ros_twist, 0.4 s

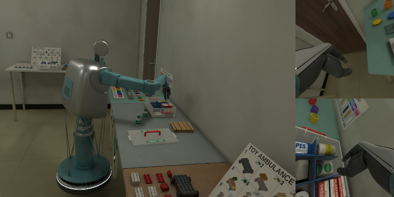R 642 -278 885, 8 -10 -99, 91 42 3, 14, tips 15 26 124, 15 66 125, 6 44 74. L 544 656 891, 1 0 -100, -98 -21 0, 12, tips 15 -28 124, 15 -66 126, 6 -43 74. Base. Camera -659 -1732 1482, 57 76 -30, 81 -58 7

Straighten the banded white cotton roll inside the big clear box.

right_twist: {linear: {x: 0.015, y: 0.062, z: -0.007}, angular: {x: 0.10, y: 0.03, z: -0.70}}
right_gripper: {position: 0.011}
right_thumb: {thumb_x: 0.000, thumb_y: 0.002, thumb_z: 0.000}
right_index: {index_x: 0.001, index_y: 0.000, index_z: 0.000}
right_middle: {middle_x: 0.001, middle_y: 0.000, middle_z: 0.001}
left_twist: {linear: {x: 0.000, y: 0.000, z: 0.000}, angular: {x: 0.00, y: 0.00, z: 0.00}}
left_gripper: {position: 0.012}
left_thumb: {thumb_x: 0.000, thumb_y: 0.000, thumb_z: 0.000}
left_index: {index_x: 0.000, index_y: 0.000, index_z: 0.000}
left_middle: {middle_x: 0.000, middle_y: 0.000, middle_z: 0.000}
cmd_vel: {linear: {x: 0.000, y: 0.000}, angular: {z: 0.000}}
